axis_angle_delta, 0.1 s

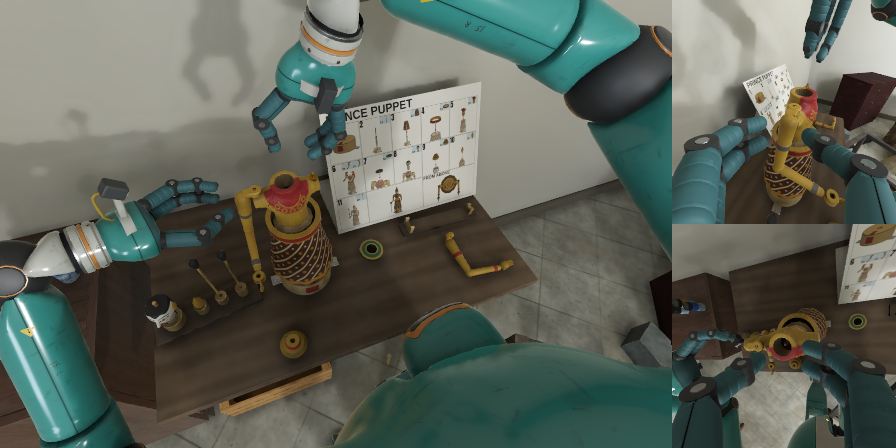R 438 154 400, 13 28 -95, 10 -96 -27, 37, tips 0 -27 145, 12 26 147, -12 26 146. L 410 281 324, 46 -86 -24, -87 -48 5, 35, tips 0 27 145, 12 -26 147, -12 -25 147. Base. Camera 87 169 709, 55 -13 -82, -18 -98 3

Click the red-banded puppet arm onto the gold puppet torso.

right position: 0.1 -4.9 1.3; rotation: 0.52 -0.84 0.14 7.3; thumb: 0.0 0.0 0.0; index: 0.0 0.0 0.0; middle: 0.0 0.0 0.0
left position: -0.3 -0.4 5.3; rotation: -0.19 0.71 0.68 7.9; gripper: 3.5; thumb: 0.0 0.0 0.0; index: 0.0 0.0 0.0; middle: 0.0 0.0 0.0
base: 0.0 0.0 0.0
